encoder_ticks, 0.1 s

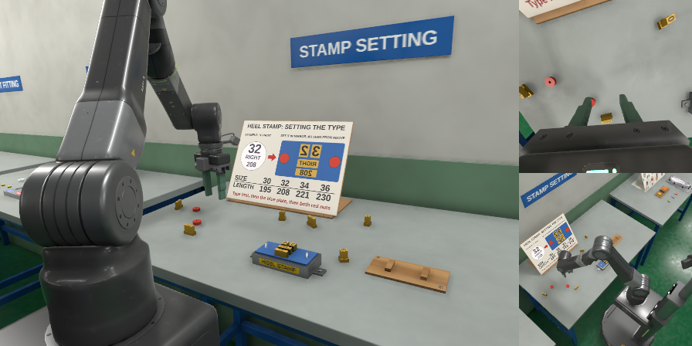R joints -30 46 84 0 51 40, 544 202 95, 0 -1 -100, -16 -99 1, 51. Torso joints 518. Base. Camera -179 -455 392, 80 55 -24, 55 -83 -5
1708,2566,2999,2043,2631,2498,51,518,0,0,2048

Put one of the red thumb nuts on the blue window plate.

1668,2608,2913,2050,2669,2386,51,518,0,0,2048
